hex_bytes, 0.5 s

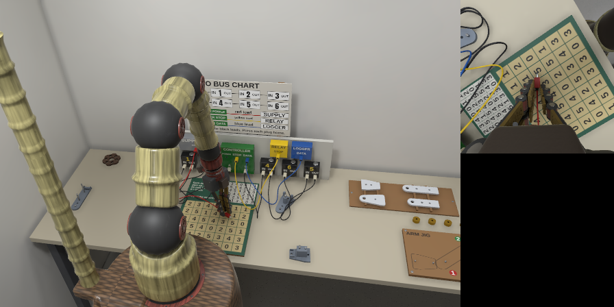R -90 1216 1154, 13 99 -11, -67 0 -75, 12. Base. Camera 1264, -3 63 77, 100 5 0

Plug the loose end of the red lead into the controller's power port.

7A27285F78BA7FC40DFFF800800800
